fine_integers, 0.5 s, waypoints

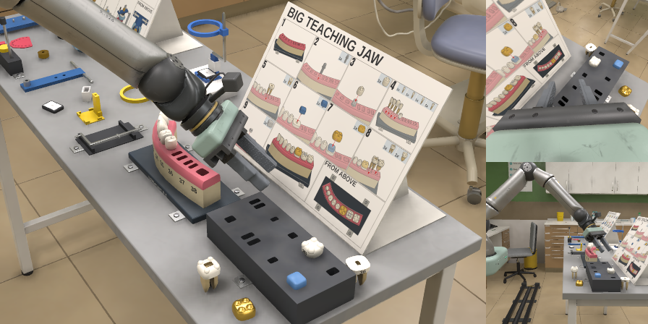R 679 -113 125, 49 -56 -67, -74 -67 3, 45. Camera 112 -910 809, 46 69 -56, 83 -55 0
67900,-11282,12463,23742,-10320,10365,4538

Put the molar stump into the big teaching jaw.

71152,-29560,8267,28069,-3225,11602,4538
